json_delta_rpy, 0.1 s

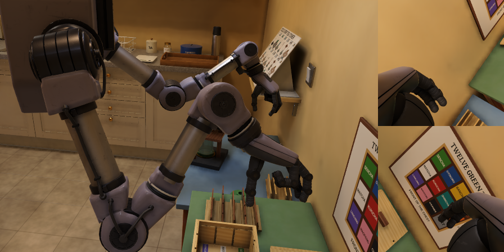R 431 -367 416, 7 -30 -95, 100 -4 8, 90, tips 15 -5 124, 25 99 125, 5 99 125, -11 40 66, -27 38 59. L 654 206 373, -2 3 -100, -78 62 4, 46, tips 15 -16 125, 23 -77 125, 5 -77 125, -11 -40 66, -27 -38 59. Base. Camera 144 -848 792, 19 89 -40, 98 -19 5

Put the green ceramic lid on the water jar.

{"base": {"forward": -0.3, "left": 0.3, "turn_left": 0.0}}
